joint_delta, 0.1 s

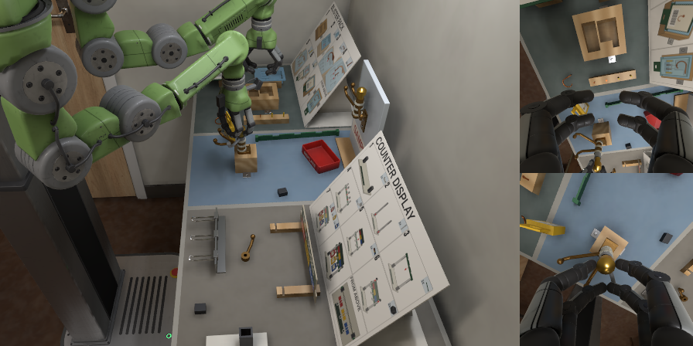R joints -47 -5 83 24 135 127 -124, 401 141 146, 0 0 -100, 59 -81 0, 26, tips 19 -21 146, 18 21 147, -18 7 142, -18 -7 142. L joints 25 -6 76 45 65 -154 -151, 484 385 190, 0 0 -100, 98 -20 0, 31, tips 18 24 130, 18 -24 131, -18 -24 131, -18 24 131. Torso joints 733. Base. Camera 423 -817 887, 3 72 -69, 100 -5 0

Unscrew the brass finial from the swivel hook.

R489519448551479532776505t500497500i500503500m500503500r500497500 L500501499500500500500501t500499499i500500500m500500500r500500500 B500500500
